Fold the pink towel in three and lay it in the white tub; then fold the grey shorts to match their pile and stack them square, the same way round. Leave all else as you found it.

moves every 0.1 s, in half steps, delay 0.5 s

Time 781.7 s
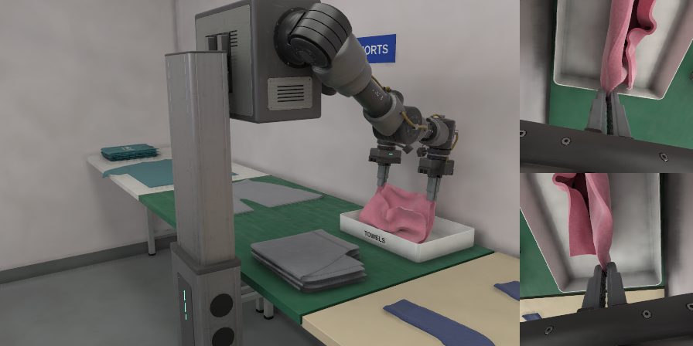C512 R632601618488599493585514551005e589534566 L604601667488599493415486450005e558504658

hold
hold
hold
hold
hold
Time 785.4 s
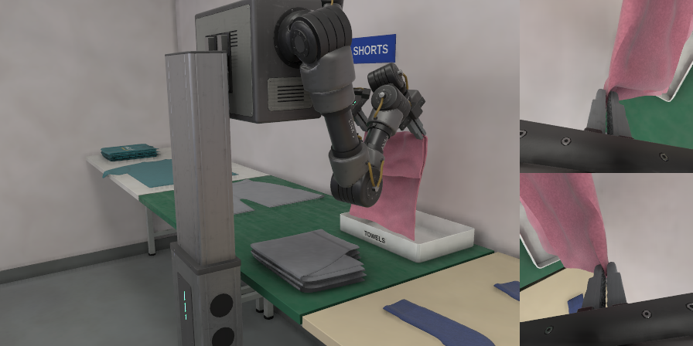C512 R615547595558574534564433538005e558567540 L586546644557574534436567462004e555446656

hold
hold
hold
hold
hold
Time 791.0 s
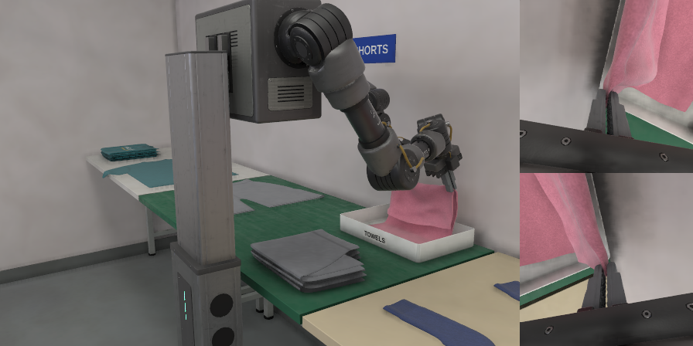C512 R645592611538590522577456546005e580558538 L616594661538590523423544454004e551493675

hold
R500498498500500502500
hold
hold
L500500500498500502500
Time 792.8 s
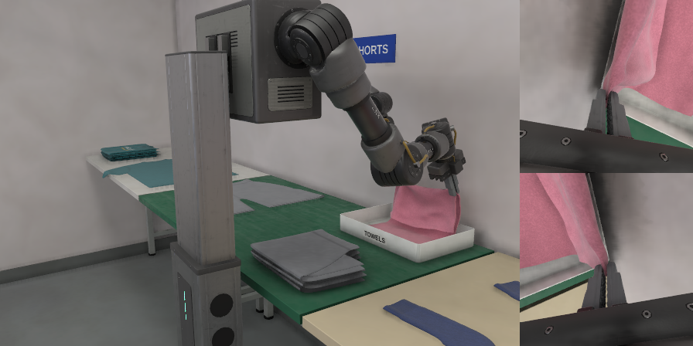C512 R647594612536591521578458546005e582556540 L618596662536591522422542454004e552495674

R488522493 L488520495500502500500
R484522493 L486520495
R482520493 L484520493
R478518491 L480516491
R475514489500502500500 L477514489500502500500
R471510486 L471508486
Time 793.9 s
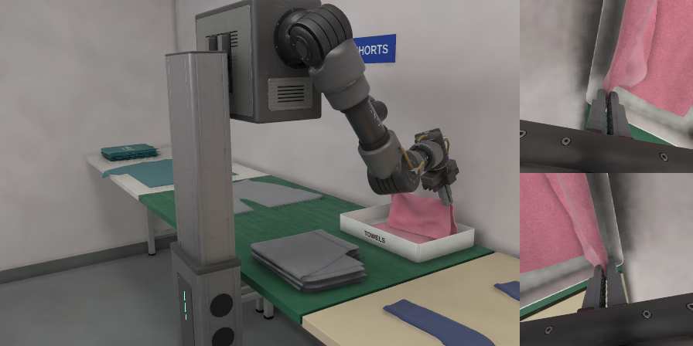C512 R640602609537591521578457545005e578560534 L611603659537590521422543455004e550500676

R467522484498502500500 L471524486500502500500e485526509
R469528486 L471528488e479536513
R469534486500502500500 L471534488500504500500
R469536486500502500500 L474534491
R471534486500504500500 L476534491
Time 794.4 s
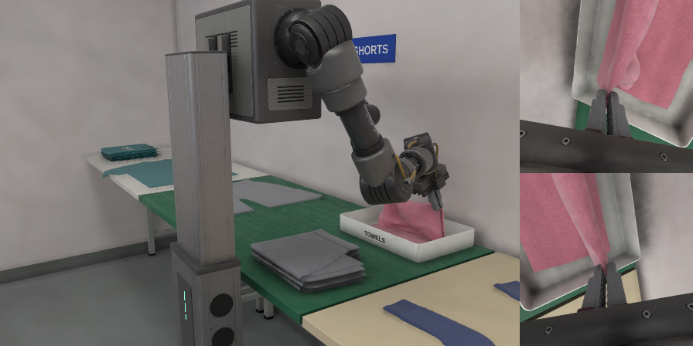C512 R631605605537591520579458544005e572565528 L603606655537591521421542456004e548501678

R473534488 L476534491500502500500
R473536488500502502500 L478532493
R474536491500502502500 L478534491500504500500e486532501
R476534491 L480532493e480538505
R478532491500502500500 L480532493
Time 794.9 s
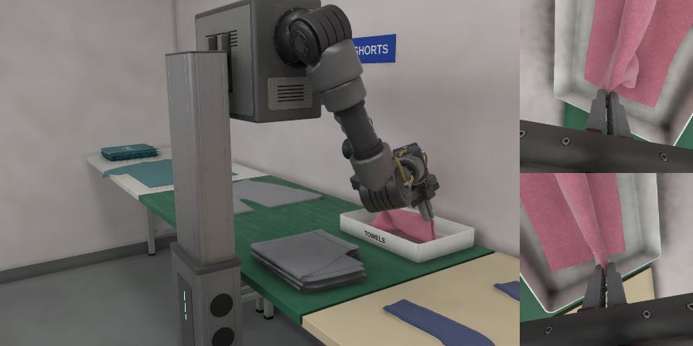C512 R624612602538591519580458543005e571566521 L597613653538590520420543458004e545508679

R478532491 L482530495500502500500
R480530491500502500500 L484528493
R482528491 L484526493
R482526493 L484524493
R484524493 L486524495500502500500
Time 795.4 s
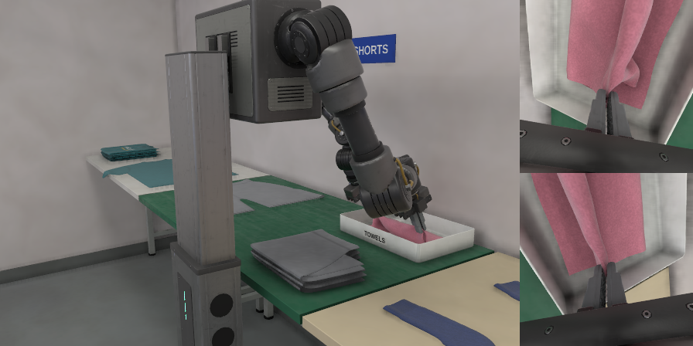C512 R618621599538591518581458541005e570567517 L592621651538590519419543460004e541516679

R486522493500502500500 L488520495
R488518493 L488518495
R488516495 L492514496
L494508498
L498504500500502502500
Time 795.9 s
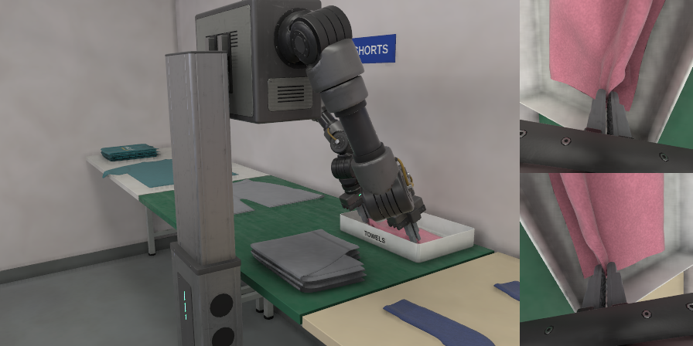C512 R614628597538591518581458541005e570567514 L588628649539590519419543461005e539521678

hold
L500500500
hold
L496500498
L490500495
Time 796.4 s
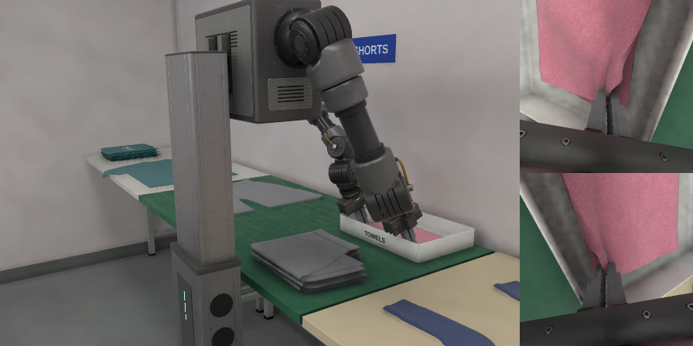C512 R612631597538591518581458540005e570567513 L587631649539590519419543461005e538523678

R500500500500500500514 L490500495500500500515e490508505
R504498502500500500509 L498498498500500500509
R506494502500500500517 L502496500500500500517
R506490502 L504490502
R500478500500500500510 L500478500500500500510
R492462496 L494460496
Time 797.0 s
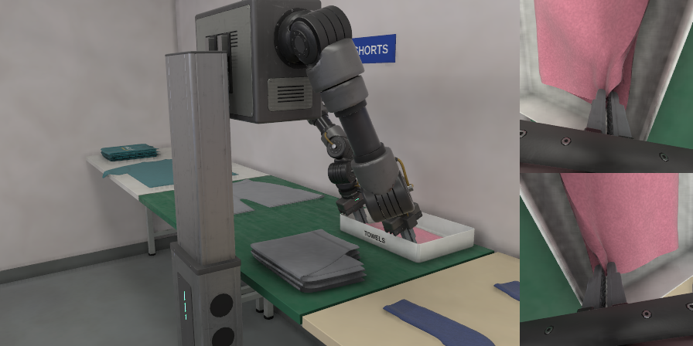C512 R612631597538591518581458540005e570567513 L585630648538590519418543461005e538523678

R486438493500500500504 L486438493500500500504
R482416491 L482416493e507452526
R484404493500500500506 L486404493500500500506e511444523
R488402495 L490402495e513442519
R496422498 L496422498
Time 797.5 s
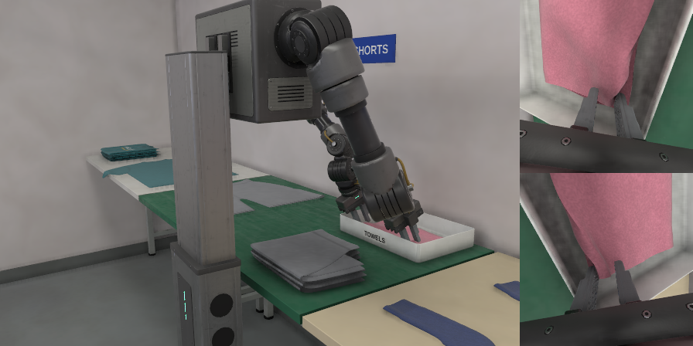C512 R612626597538591518581458540024e570567513 L585627648538590518418543461024e537522680

R498458500500502500500 L498458500
R500488500
hold
hold
hold
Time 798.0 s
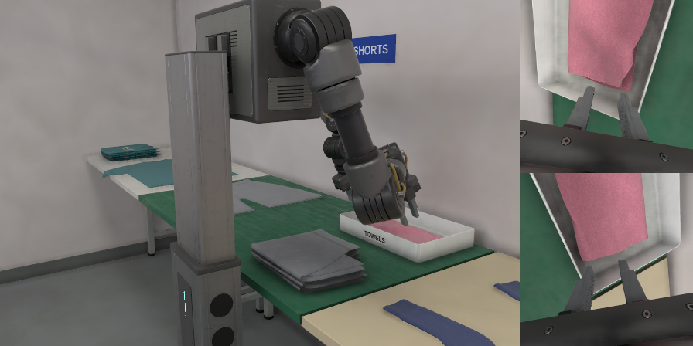C512 R609606595538591519581458540034e563570513 L582606646539590518418543461034e539510686

hold
R508496506498500504500 L508496504498498504500
R517492511496498508500 L516494509496498508500
R527488516495498510500 L525488513495498510500
R531486518495498512503 L529488518493498512503
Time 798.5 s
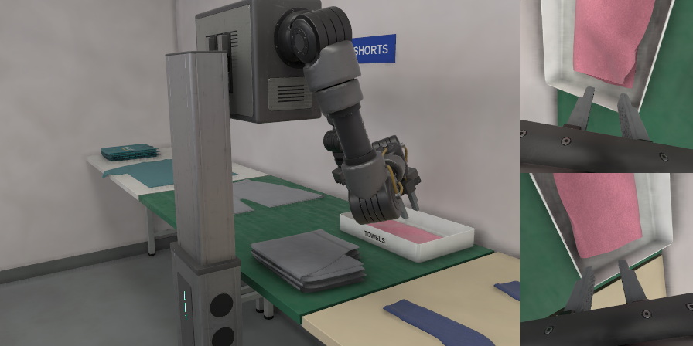C512 R609604595538591518582458539034e563570513 L582604647538590518418543461034e539509686

R537484520493498514500 L535482520493496514500
R541482522491496516500 L537482520491496516500
R543480524491496516500 L539480522491496518496
R547478527491496518494 L541480524491496518493
R547478527491496518500 L543478524491496520500
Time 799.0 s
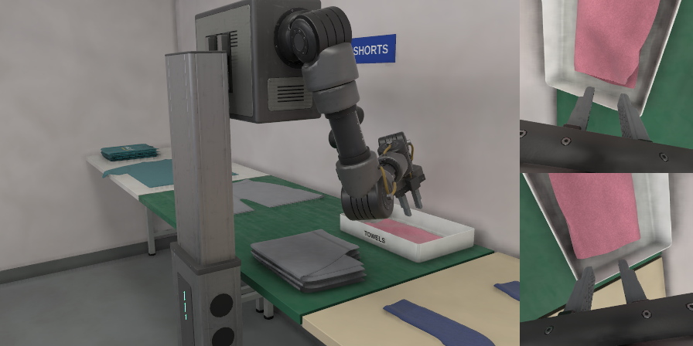C512 R613602598532593516584464541034e560570523 L586602649533593516417536459034e540506686

R549476527491496518493 L543478524491496520500
R547476527491498518500 L545474524491496520500
R547476525489498519500 L541476524491496518500
R543476522489496517500 L539476522489498517500
R543476522489496515500 L537478522489498517500
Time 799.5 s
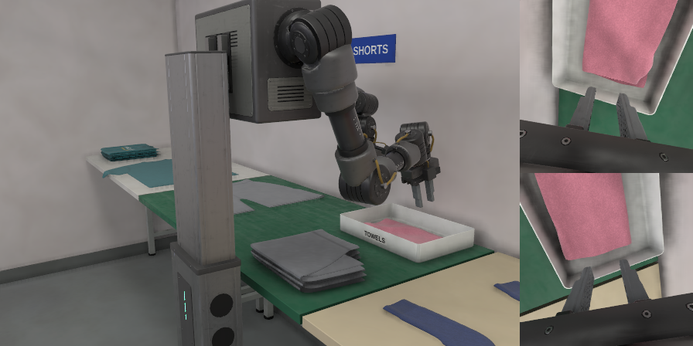C512 R624598604518598510586479546031e565564542 L596598654518598510414521454030e544501684

R537478520491498514500 L535480520491496516500
R535480518491498514503 L531482518493496514503
R529482514493498512500 L525484515493498512500
R523486511495498510500 L519486511496498508500
R512490507498498506495 L514490505498498504495
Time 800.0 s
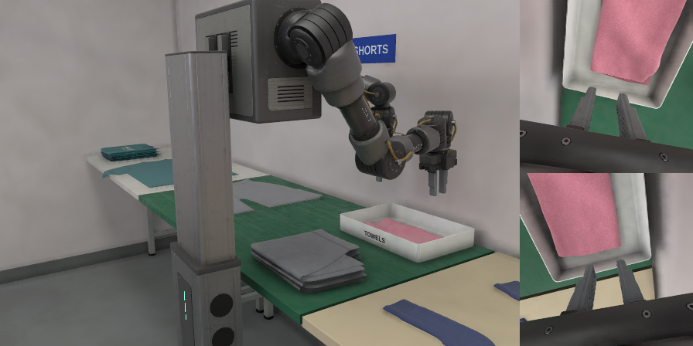C512 R635592610503600502587496550030e578550556 L606592660503600502413503451030e551497675

R504496504
hold
hold
hold
hold
